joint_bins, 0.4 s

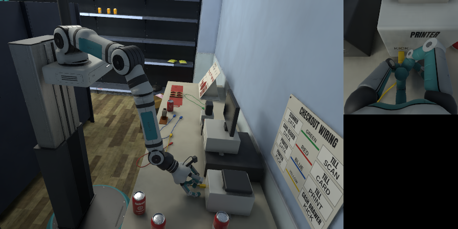R joints 29 89 75 -37 -40 156, 701 -242 36, 80 0 -60, -48 -59 -65, 36, tips 0 17 120, 19 -10 106, 23 31 147, 14 -18 87, -37 -12 146. Torso joints 981. Base. Camera 604 -949 760, -6 88 -46, 99 10 5

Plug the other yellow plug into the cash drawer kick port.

131 106 163 122 119 120 60 128 128 128 128 128 128 128 128 128 128 127 126 128 128 128 128 128 128 128
